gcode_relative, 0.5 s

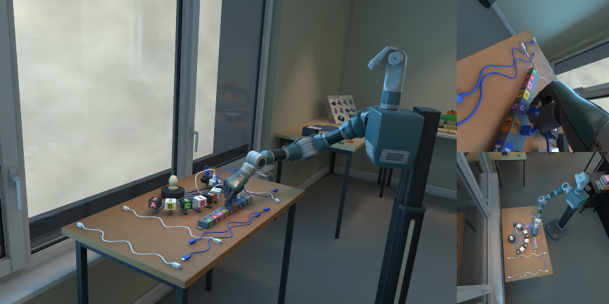R 665 55 52, 36 -6 -93, 42 90 10, 1, tips 8 38 123, 15 62 126, 7 45 63, -10 43 55, -22 41 51. Base. Camera 514 1655 714, 10 -96 -26, -99 -12 7

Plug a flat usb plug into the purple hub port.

G91 G1 X5.5 Y1.7 Z0.5 A0.0 B0.0 C0.0 S0.0
M100 (base) 0.1 0.0 -0.1
